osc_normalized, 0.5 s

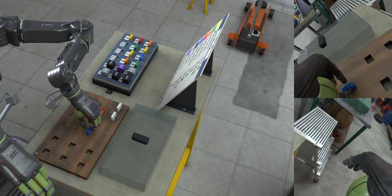R 597 -274 282, 0 0 -100, 100 0 0, 96, tips 15 -12 123, 21 106 124, 4 106 125, -13 107 122, -28 104 102. L 517 100 34, -1 0 -100, -100 -8 1, 6, tips 15 -32 125, 15 -62 126, 6 -44 74, -10 -41 66, -21 -39 60. Camera 1019 -614 1138, -26 63 -73, 89 45 7

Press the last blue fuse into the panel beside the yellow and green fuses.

[0.000, 0.000, 0.000, 0.000, 0.000, 0.000, -1.00, 0.000, 0.000, 0.000, 0.000, 0.000, 0.000, 0.000, 0.000, 0.000, 0.000, 0.000, 0.000, 0.000, 0.000, 0.000, 0.002, 0.004, -0.050, 0.011, -0.007, -0.013, 0.99, 0.001, -0.027, 0.000, 0.008, 0.036, 0.001, 0.000, 0.000, 0.000, 0.000, 0.000, 0.000, 0.000, 0.000, 0.000]
